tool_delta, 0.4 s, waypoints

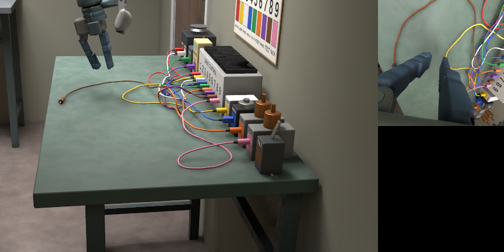R -226 423 1569, 24 97 -1, 97 -24 -6, 22. Base. Camera 520, 1 36 93, 100 -4 0

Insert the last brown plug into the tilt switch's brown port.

R500500500 B485498500
